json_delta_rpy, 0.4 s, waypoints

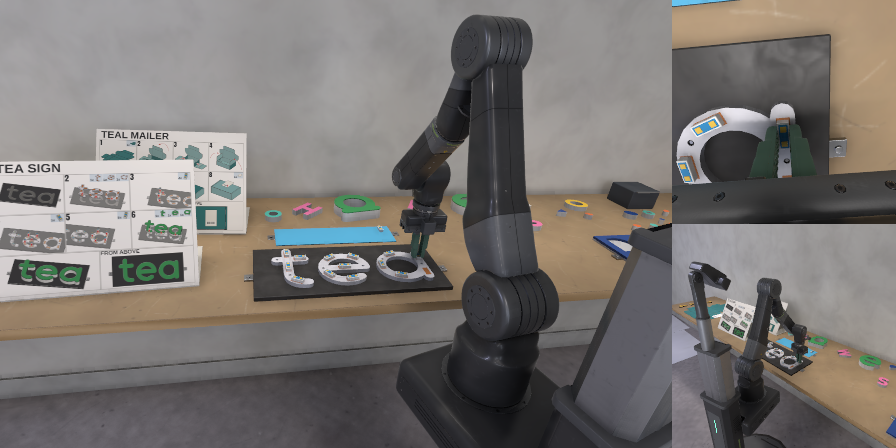R 442 -109 36, 0 0 -100, -26 -97 0, 11. Base. Camera -325 547 586, 80 -42 -44, -43 -90 6

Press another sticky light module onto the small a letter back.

{"arm": {"position": {"x": 0.4, "y": -0.1, "z": -2.3}, "grip": 0.21}, "base": {"forward": 0.0, "left": -0.1, "turn_left": 0.0}}
